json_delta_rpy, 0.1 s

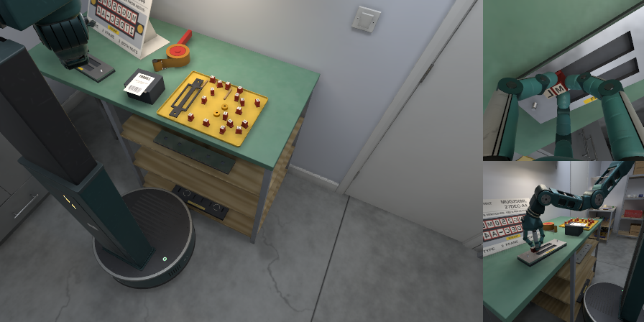R 406 453 943, -2 -3 -100, -94 -35 3, 15, tips 0 -18 152, 10 6 150, -15 9 153. Base. Camera -353 -683 1836, 52 21 -82, 44 -90 5

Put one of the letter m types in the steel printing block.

{"arm": {"position": {"x": -0.7, "y": -0.1, "z": -0.2}, "grip": 0.11, "thumb": {"thumb_x": 0.0, "thumb_y": -2.2, "thumb_z": 0.0}, "index": {"index_x": 1.1, "index_y": 1.4, "index_z": 0.1}, "middle": {"middle_x": -2.1, "middle_y": 0.1, "middle_z": 0.1}}}
